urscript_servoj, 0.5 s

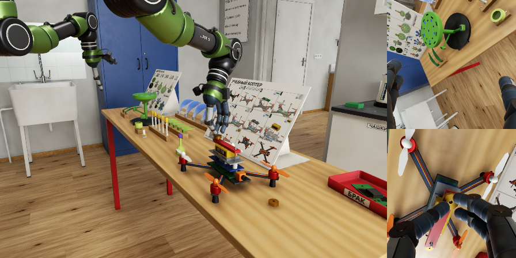R joints -11 32 45 -1 -108 -3, 589 -120 925, 14 4 -99, 96 24 14, 5, tips 0 -11 146, 12 11 147, -12 11 146. L joints 34 0 109 0 -103 0, 481 494 1065, 59 41 -70, -58 -39 -72, 126, tips 0 75 145, 12 -74 147, -12 -74 147. Torso joints 830. Base. Camera 52 -688 1148, 59 76 -27, 79 -62 -1
servoj([-0.1976, 0.5549, 0.7825, -0.0230, -1.8892, -0.0493]) # right
rq_move(245) # right
set_thumb([0.000, -0.011, 0.146]) # right
set_index([0.012, 0.011, 0.147]) # right
set_middle([-0.012, 0.011, 0.146]) # right
servoj([0.5985, -0.0046, 1.9070, -0.0026, -1.7991, 0.0018]) # left
rq_move(0) # left
set_thumb([0.000, 0.075, 0.145]) # left
set_index([0.012, -0.074, 0.147]) # left
set_middle([-0.012, -0.074, 0.147]) # left
set_torso([0.830])
set_base([0.000, 0.000, 0.0000])

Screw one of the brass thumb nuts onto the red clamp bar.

servoj([-0.3093, 0.4437, 0.9541, -0.6368, -1.5599, -1.2917]) # right
set_middle([-0.012, 0.010, 0.147]) # right
